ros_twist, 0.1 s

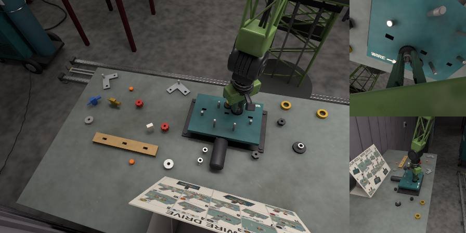R 794 -10 915, 0 0 -100, 85 -52 0, 18. Base. Camera 1285 132 1648, -40 -37 -84, -56 82 -10

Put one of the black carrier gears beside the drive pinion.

twist: {linear: {x: 0.000, y: 0.000, z: 0.000}, angular: {x: 0.00, y: 0.00, z: 0.00}}
gripper: {position: 0.032}
cmd_vel: {linear: {x: 0.000, y: 0.000}, angular: {z: 0.00}}
